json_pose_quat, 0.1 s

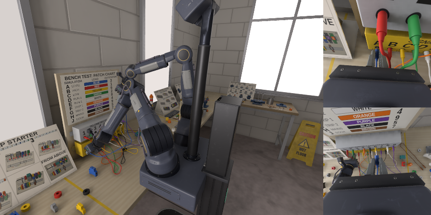R 509 -50 384, 50 -1 -87, -1 -100 0, 11. L 586 159 74, 70 0 -71, 0 -100 0, 11. Base. Camera -227 684 679, 47 -82 -32, -86 -50 4
{"right": {"position": [0.509, -0.050, 0.384], "rotation": [0.003, 0.966, -0.004, 0.260], "gripper": 0.011}, "left": {"position": [0.586, 0.159, 0.074], "rotation": [0.001, -0.925, 0.001, -0.380], "gripper": 0.011}, "base": [0.000, 0.000, 0.000]}

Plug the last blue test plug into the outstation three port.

{"right": {"gripper": 0.000}, "left": {"position": [0.597, 0.160, 0.074], "rotation": [0.000, -0.926, 0.000, -0.378], "gripper": 0.000}}
